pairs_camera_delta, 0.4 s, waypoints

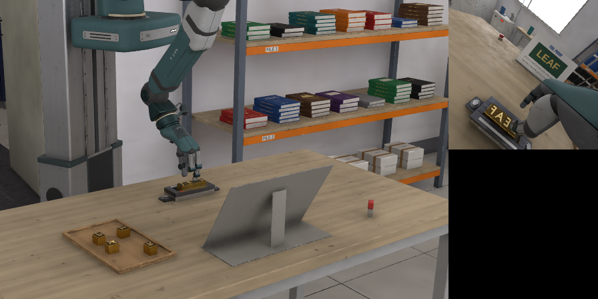R -93 67 1898, 6 94 34, 62 24 -75, 19, tips 15 24 124, 15 71 125, 6 44 72. Base. Camera 676, 2 -96 -29

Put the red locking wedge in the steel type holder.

position x=+145 y=-14 z=-38 rotation rx=-1.3 ry=-15.2 rz=-2.7 grip=-1 thumb thumb_x=+0 thumb_y=+0 thumb_z=+0 index index_x=+0 index_y=-1 index_z=+0 middle middle_x=+0 middle_y=+0 middle_z=+3 | base forward=+0 left=+0 turn_left=+0.0
